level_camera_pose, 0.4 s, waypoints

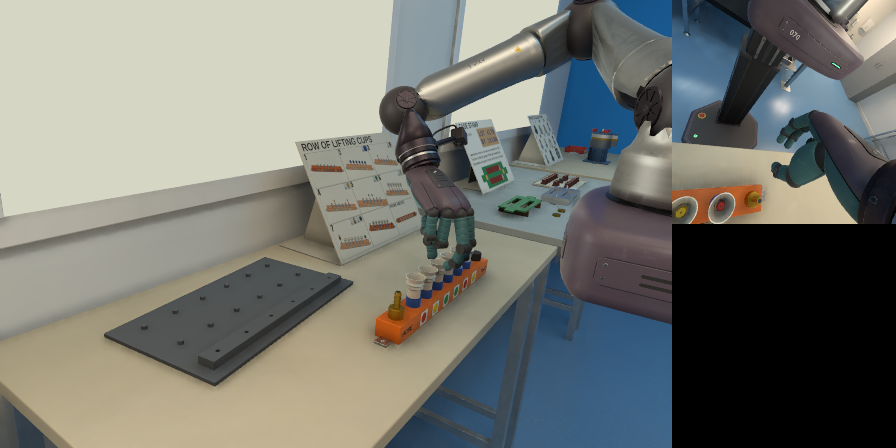R 180 256 699, 0 100 0, 50 0 -87, 29, tips 14 25 124, 24 69 125, 6 69 125, -10 41 66, -22 39 60. Base. Camera 418, 2 29 96, 100 -6 0
R545564425500600500550500413029t500500500i500500500m500500500r500500500l500500500 B500500500

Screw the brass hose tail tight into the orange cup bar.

done
